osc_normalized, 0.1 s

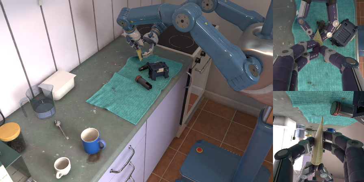R 672 49 1044, 8 88 -46, -99 1 -17, 12, tips 0 -14 145, 12 15 145, -12 14 145. L 669 93 1115, -1 -46 -89, -100 7 -2, 2, tips 0 9 145, 12 -12 147, -12 -7 146. Camera 36 1136 1835, 40 -65 -65, -85 -53 1

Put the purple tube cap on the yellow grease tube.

[0.000, 0.000, 0.000, 0.000, 0.000, 0.000, 1.00, 0.000, 0.000, 0.000, 0.000, 0.000, 0.000, 0.000, 0.000, 0.000, 0.002, 0.002, -0.004, -0.006, -0.136, -0.273, 1.00, 0.000, 0.000, 0.000, 0.000, 0.000, 0.000, 0.000, 0.000, 0.000]
